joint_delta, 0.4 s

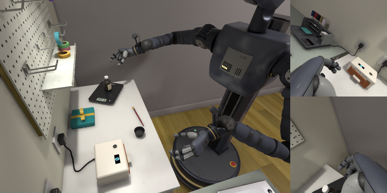R joints -37 65 35 123 18 -59 130, 491 -533 199, 81 14 -57, 17 -99 0, 39, tips 15 9 124, 16 84 126, 6 44 74, -10 41 66, -21 40 59. L joints 7 27 -35 125 -15 -56 117, 525 86 114, 58 -69 -44, -76 -64 0, 72, tips 15 -3 124, 24 -90 126, 7 -90 125, -10 -40 66, -22 -39 59. Torso joints 631. Camera 860 344 690, -44 -64 -63, -83 55 3

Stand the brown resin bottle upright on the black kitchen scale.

done
